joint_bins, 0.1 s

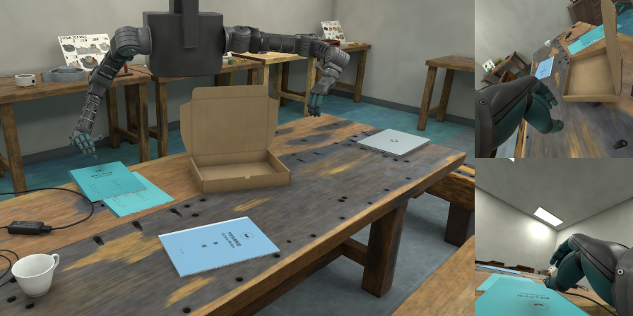R joints -55 17 24 102 1 52 48, 271 -438 76, 88 26 -40, 45 -21 87, 29, tips 15 25 124, 21 68 125, 4 69 125, -12 70 122. L joints 68 78 -68 95 113 -64 -48, 517 395 252, -1 0 -100, -53 85 0, 34, tips 15 -22 125, 21 -71 126, 4 -71 125, -13 -72 121. Torso joints 337. Base. Camera 1940 -470 711, -87 33 -38, 35 94 3

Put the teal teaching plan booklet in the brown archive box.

141 124 127 102 126 161 116 79 128 128 128 128 128 128 128 128 128 128 128 128 128 128 128 128 128 128 128 89 128 128 128 128 128 128 128 128 128 128 128 128 128 128 128 128
